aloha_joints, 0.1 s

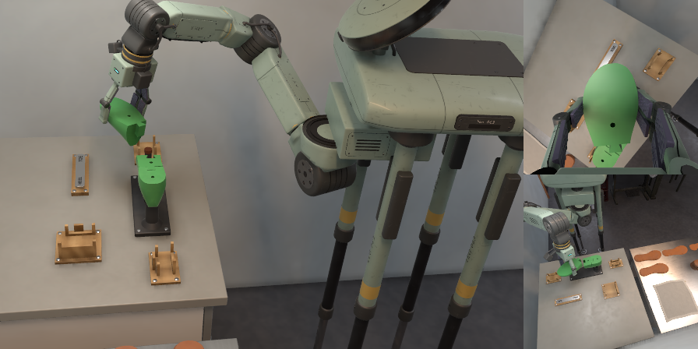R joints 65 119 -62 97 -68 102 95, 693 -64 219, 24 -7 -97, -78 -61 -15, 75. Torso joints 604. Base. Camera 584 1336 1072, -13 -80 -58, -99 9 9
[1.142, 2.085, -1.089, 1.700, -1.185, 1.787, 1.653, 0.63, 0.604, 0.000, 0.000, 0.000]

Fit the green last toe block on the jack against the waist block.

[1.160, 2.117, -1.113, 1.672, -1.132, 1.826, 1.780, 0.55, 0.604, 0.000, 0.000, 0.000]
